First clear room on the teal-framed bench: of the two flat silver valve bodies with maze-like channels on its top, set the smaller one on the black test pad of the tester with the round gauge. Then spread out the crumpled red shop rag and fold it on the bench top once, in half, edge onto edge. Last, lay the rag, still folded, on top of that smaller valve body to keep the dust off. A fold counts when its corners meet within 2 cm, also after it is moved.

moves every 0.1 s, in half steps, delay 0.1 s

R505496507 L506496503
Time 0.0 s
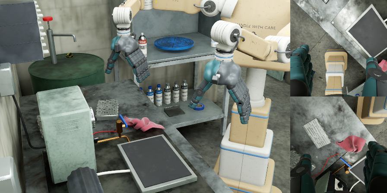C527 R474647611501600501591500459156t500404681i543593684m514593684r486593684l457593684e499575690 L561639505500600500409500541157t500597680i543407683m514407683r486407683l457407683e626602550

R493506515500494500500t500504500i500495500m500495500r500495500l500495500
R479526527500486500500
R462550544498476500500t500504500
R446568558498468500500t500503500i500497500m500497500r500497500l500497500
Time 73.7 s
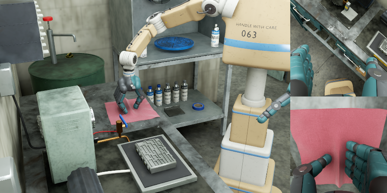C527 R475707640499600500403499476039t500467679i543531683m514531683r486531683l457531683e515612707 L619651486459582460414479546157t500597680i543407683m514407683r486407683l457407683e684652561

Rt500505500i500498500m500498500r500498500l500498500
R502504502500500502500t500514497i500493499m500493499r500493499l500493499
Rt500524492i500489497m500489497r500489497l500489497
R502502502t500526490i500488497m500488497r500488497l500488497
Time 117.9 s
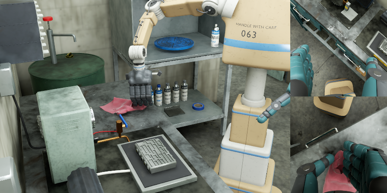C527 R493700646514599498487500401028t500472680i543526684m514526684r486526684l457526684e513594714 L619651486459582460414479546157t500597680i543407683m514407683r486407683l457407683e684652560

R477454502494506463500
R467462505499512471500
R453476504504520488500
R439490504510526502500
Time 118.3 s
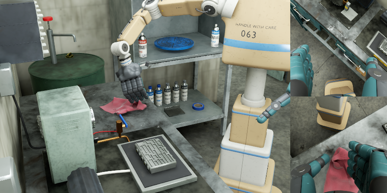C527 R487692646537593494481501402054t500459681i543539684m514539684r486539684l457539684e509591709 L618651486459582460414479546157t500597680i543407683m514407683r486407683l457407683e684652560

R432498505513528508500
R430502506514528511500
R426502506517530517500
R424502505523530522500
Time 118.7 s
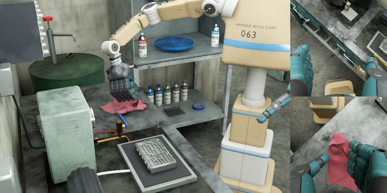C527 R472692647530595496461509408055t500458681i543539684m514539684r486539684l457539684e508597704 L618651486459582460414479546157t500597680i543407683m514407683r486407683l457407683e684652560

R424502503526528527500
R431502503524526524500
R445500503519522519500
R463500504516516515500
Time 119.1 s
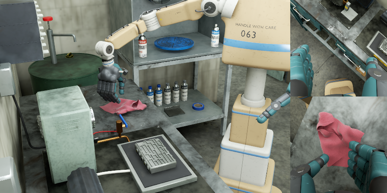C527 R455694648515599508441515420055t500458681i543539684m514539684r486539684l457539684e506605696 L618651486459582460414479546157t500597680i543407683m514407683r486407683l457407683e684652560

R483498503509508510500
hold
hold
hold
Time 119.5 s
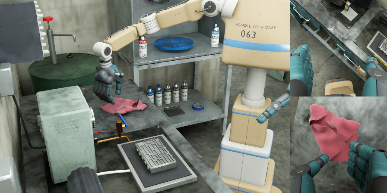C527 R451694648511599512436516425055t500458681i543539684m514539684r486539684l457539684e506608693 L618651486459582460414479546157t500597680i543407683m514407683r486407683l457407683e684652561

R502512500
R500526500500500502500
R502534498500500502500
R502532500
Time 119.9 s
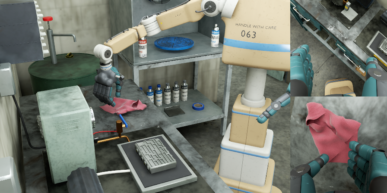C527 R451698648510599512436516424055t500458681i543539684m514539684r486539684l457539684e506611692 L618651486459582460414479546157t500597680i543407683m514407683r486407683l457407683e684652560

R502530500
R502526500
R502514502500500502500
R504502501
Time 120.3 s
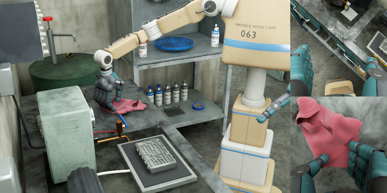C527 R451705648510599512436516424055t500458681i543539684m514539684r486539684l457539684e508617689 L618651486459582460414479546157t500597680i543407683m514407683r486407683l457407683e684652560

hold
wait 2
R504498503
R508500503500502500500i500501500m500501500
R531500507500514500500
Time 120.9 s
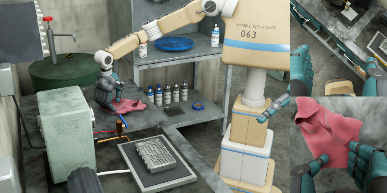C527 R451705648509599512436515425055t500458681i543539684m514539684r486539684l457539684e508617689 L619651486459582460414479546157t500597680i543407683m514407683r486407683l457407683e684652561

R557500512502526500500
R571502514502532500500
R571502514500534500500
R569502514500536498500
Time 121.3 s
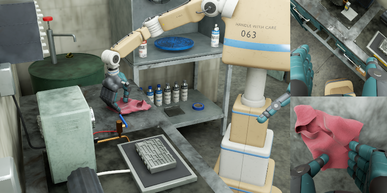C527 R463705649510599509421514440055t500458681i543539683m514539683r486539683l457539683e511612700 L619651486459582460414479546157t500597680i543407683m514407683r486407683l457407683e684652561

R569500514503534496500
R569502512503534496500
R569502512500532498500
R566502517502520498500
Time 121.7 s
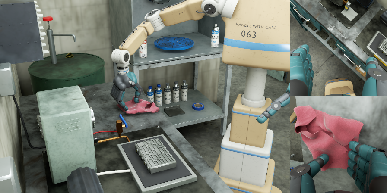C527 R475705651512599506410514459055t500458681i543539683m514539683r486539683l457539683e513608706 L618651486459582460414479546157t500597680i543407683m514407683r486407683l457407683e684652560

R563500523503508496500
R561500524
R561500524
R561500522
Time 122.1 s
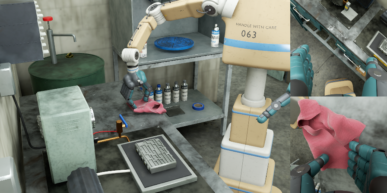C527 R488705654513599505408514465055t500458681i543539683m514539683r486539683l457539683e515600713 L618651486459582460414479546157t500597680i543407683m514407683r486407683l457407683e684652560

R559500522
R559500524
R561500524
R561500524
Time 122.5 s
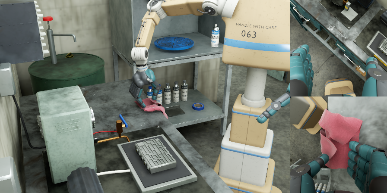C527 R500705658513599505408514465055t500458681i543539683m514539683r486539683l457539683e516593718 L619651486459582460414479546157t500597680i543407683m514407683r486407683l457407683e684652560

R555500521
R536500514
R517500509
hold
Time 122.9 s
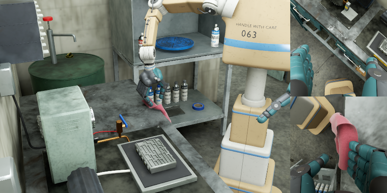C527 R509705661513599505408514465055t500458681i543539683m514539683r486539683l457539683e518589721 L619651486459582460414479546157t500597680i543407683m514407683r486407683l457407683e684652560

R503500505
hold
hold
hold
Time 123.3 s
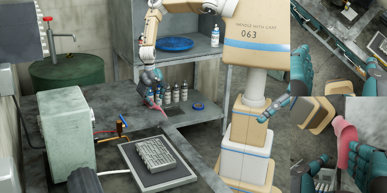C527 R509705661513599505408514464055t500458681i543539683m514539683r486539683l457539683e518589721 L618651486459582460414479546157t500597680i543407683m514407683r486407683l457407683e684652560

Ri500501501
Rm500501501
hold
hold
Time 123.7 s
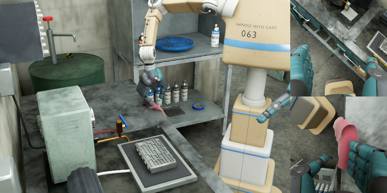C527 R509705661513599505408514464055t500458681i543539683m514539683r486539683l457539683e518589721 L618651486459582460414479546157t500597680i543407683m514407683r486407683l457407683e684652560

hold
hold
hold
hold
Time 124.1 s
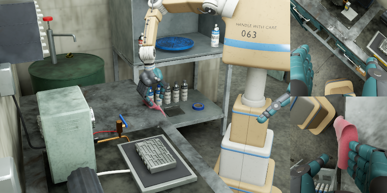C527 R509705661513599505408514464055t500458681i543539684m514539684r486539684l457539684e518589721 L619651486459582460414479546157t500597680i543407683m514407683r486407683l457407683e684652560

hold
hold
hold
hold
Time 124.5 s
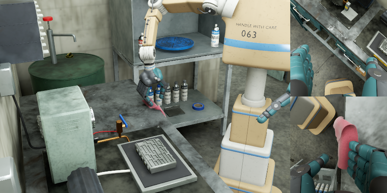C527 R509705661513599505408514464055t500458681i543539684m514539684r486539684l457539684e518589721 L619651486459582460414479546157t500597680i543407683m514407683r486407683l457407683e684652560

hold
hold
hold
hold
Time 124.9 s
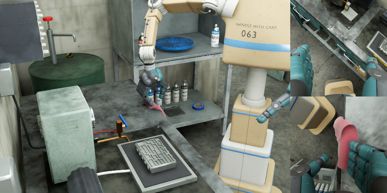C527 R509705661513599505408514464055t500458681i543539684m514539684r486539684l457539684e518589721 L618651486459582460414479546157t500597680i543407683m514407683r486407683l457407683e684652560

hold
Ri500502500
Rm500502500
hold
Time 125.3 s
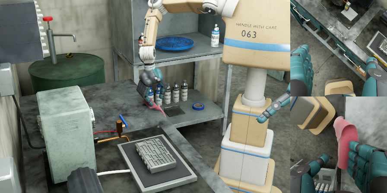C527 R509705661513599505408514464055t500458681i543539684m514539684r486539684l457539684e518589721 L618651486459582460414479546157t500597680i543407683m514407683r486407683l457407683e684652560

R498500502
R476500496
R453500488
R442500484
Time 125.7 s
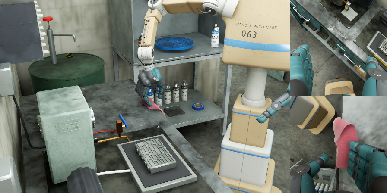C527 R505705661514599506408515464055t500458681i543539683m514539683r486539683l457539683e518590720 L619651486459582460414479546157t500597680i543407683m514407683r486407683l457407683e684652560

R442500482
R442500482
R442500484
R444500484
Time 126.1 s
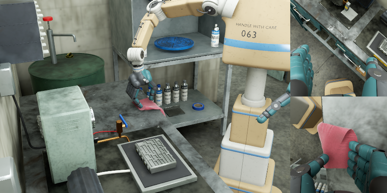C527 R493705656514599506408515464055t500458681i543539683m514539683r486539683l457539683e516596716 L618651486459582460414479546157t500597680i543407683m514407683r486407683l457407683e683652560

R444500482
R440500482i500503501m500503501
R437500479
R437500479
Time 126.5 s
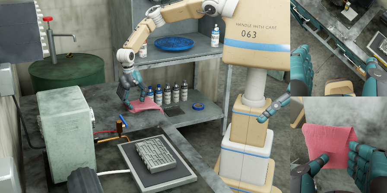C527 R480705652514599506408515464055t500458681i543539683m514539683r486539683l457539683e514603710 L619651486459582460414479546157t500597680i543407683m514407683r486407683l457407683e684652560

R437500479
R437500479l500501500
R437500477i500503501m500503501
R439500478
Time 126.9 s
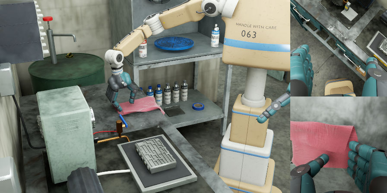C527 R465705648514599506408515464055t500458681i543539683m514539683r486539683l457539683e511612701 L618651486459582460414479546157t500597680i543407683m514407683r486407683l457407683e684652560

R437500479
R437500479
R445502479
R470502487
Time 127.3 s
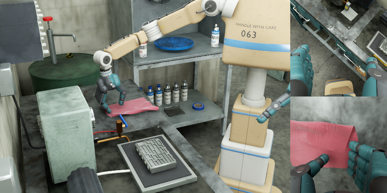C527 R451705643514599506408515465056t500458681i543539684m514539684r486539684l457539684e507618687 L618651486459582460414479546157t500597680i543407683m514407683r486407683l457407683e684652561

R494500497
hold
hold
R507472505
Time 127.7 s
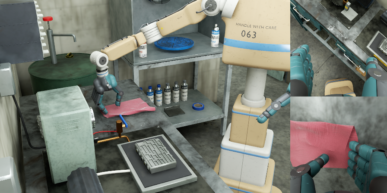C527 R448705641514599506408515464056t500458681i543539684m514539684r486539684l457539684e506619682 L619651486459582460414479546157t500597680i543407683m514407683r486407683l457407683e684652561

R513452508502506500500
R516458511500528500500i500501500m500501500l500499500
R522478512500552498500i500499500m500499500
R526488515498564498500
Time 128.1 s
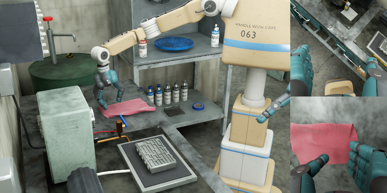C527 R450699643514599504404515478056t500458681i543540684m514540684r486540684l457540684e506614687 L618651486459582460414479546157t500597680i543407683m514407683r486407683l457407683e684652560

R528492517498566500500
R529494519498566500500
R532496517498566500500
R532496517498564498500
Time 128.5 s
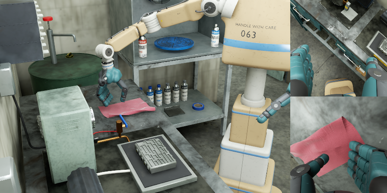C527 R457699646514599496406515532056t500458681i543540684m514540684r486540684l457540684e508606699 L618651486459582460414479546157t500597680i543407683m514407683r486407683l457407683e684652560

R532494517498564498500
R532494517498566500500
R532496517500566500500
R526498515498558500500
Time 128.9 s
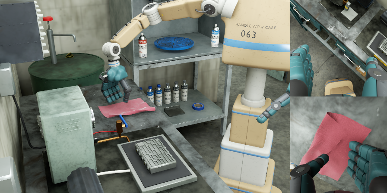C527 R462699649512599490428515568056t500458681i543540684m514540684r486540684l457540684e509598706 L618651486459582460414479546157t500597680i543407683m514407683r486407683l457407683e684652560

R520502512498550500500
R516510511498536498500
R515518509500520498500
R511526506500508500500
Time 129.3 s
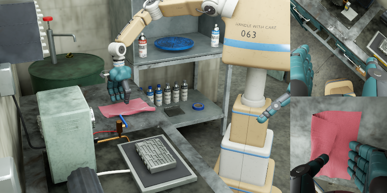C527 R466702651508599486455516588056t500458681i543540684m514540684r486540684l457540684e511594711 L618651486459582460414479546157t500597680i543407683m514407683r486407683l457407683e684652560

R508528501
R506518501
hold
hold
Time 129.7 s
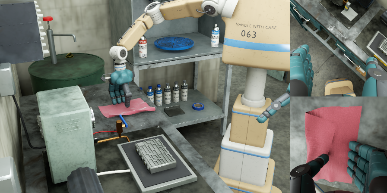C527 R467705651508599487456515588055t500458681i543539684m514539684r486539684l457539684e513599711 L619651486459582460414479546157t500597680i543407683m514407683r486407683l457407683e684652560

Rl500501500
R506502503498498500500i500501500
R520500503498486500500m500501500r500501500
R536500504498474500500
R546500506498470500500
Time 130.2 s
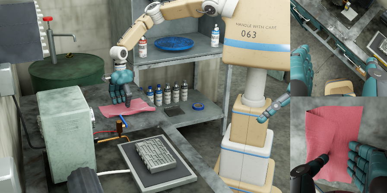C527 R468705652508599487452515587055t500458681i543539683m514539683r486539683l457539683e513598712 L618651486459582460414479546157t500597680i543407683m514407683r486407683l457407683e684652560

R548500506498468500500
R547500508498468498500
R545500508498468498500
R543500507498468498500
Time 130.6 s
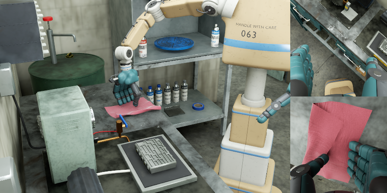C527 R477705653511599490434515574055t500458681i543539683m514539683r486539683l457539683e514595714 L619651486459582460414479546157t500597680i543407683m514407683r486407683l457407683e684652560

R543500509498468500500r500501500
R543500509498468500500
R545500510498468498500
R543500509498468498500
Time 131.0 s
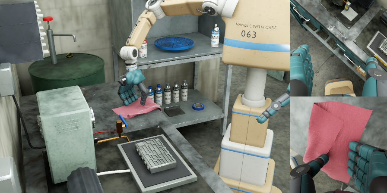C527 R486705654513599493417515554056t500458681i543539683m514539683r486539683l457539683e514592716 L618651486459582460414479546157t500597680i543407683m514407683r486407683l457407683e684652560

R541500509498468498500
R542500505498466498500
R540500501498466498500
R539500498500466498500
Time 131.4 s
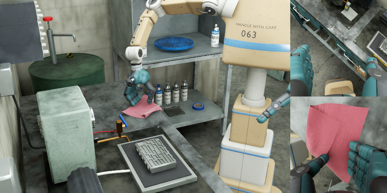C527 R493705655514599495408515535056t500458681i543540683m514540683r486540683l457540683e515591717 L619651486459582460414479546157t500597680i543407683m514407683r486407683l457407683e684652560

R537500498500466498500
R537500498498466498500
R536500500499464496500
R535500500501464496500
